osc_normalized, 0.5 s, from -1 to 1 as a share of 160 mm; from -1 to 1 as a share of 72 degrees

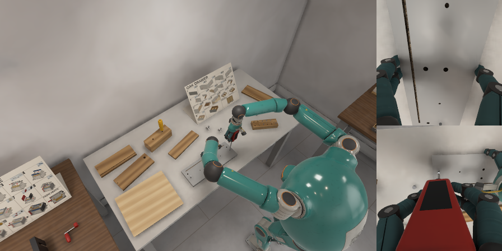R 533 58 183, 1 0 -100, -1 100 0, 35, tips 0 -27 144, 12 24 145, -12 25 146. L 543 218 19, -1 0 -100, -100 2 1, 119, tips 0 68 146, 12 -68 147, -12 -68 147. Base. Camera 28 759 1403, 48 -35 -80, -61 -80 -2

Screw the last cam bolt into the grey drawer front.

[0.000, 0.001, 0.008, 0.000, 0.000, 0.000, 0.68, 0.000, 0.000, 0.000, 0.000, 0.000, 0.000, 0.000, 0.000, 0.000, 0.000, 0.000, 0.003, 0.000, 0.004, 0.000, -0.66, 0.000, 0.000, 0.000, 0.000, 0.000, 0.000, 0.000, 0.000, 0.000, 0.000, 0.000, 0.000]
